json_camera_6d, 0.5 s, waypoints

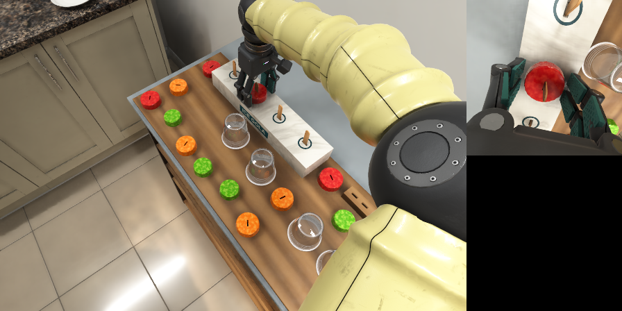R 61 -171 786, 3 49 87, -81 52 -27, 66. Camera 1566, -3 -49 -87
{"arm": {"position": [0.061, -0.171, 0.786], "rotation": [0.587, 0.695, -0.415, -0.809, 0.524, -0.266], "gripper": 0.066}}

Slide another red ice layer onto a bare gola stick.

{"arm": {"position": [0.055, -0.196, 0.750], "rotation": [0.584, 0.697, -0.416, -0.811, 0.521, -0.265], "gripper": 0.066}}
